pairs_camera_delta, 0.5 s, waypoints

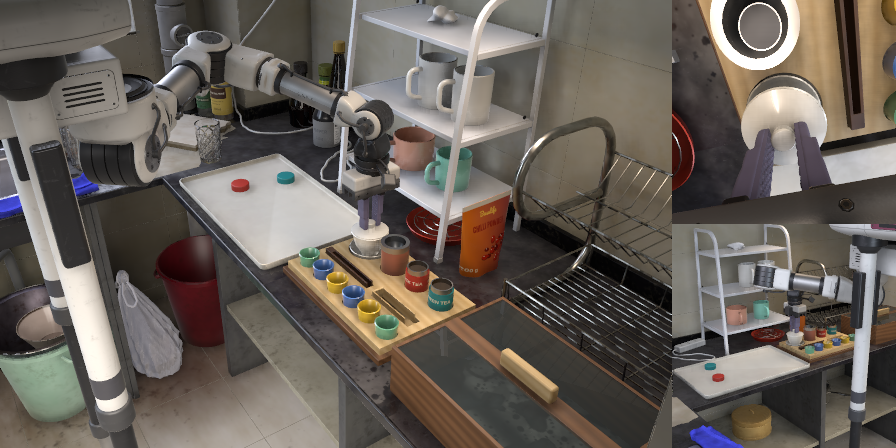R 71 -6 1354, 0 86 52, -84 28 -46, 20. Base. Camera 784, -1 -86 -51

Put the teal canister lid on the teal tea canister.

position x=+0 y=+0 z=+0 grip=+41 | base forward=+0 left=+0 turn_left=+0.0
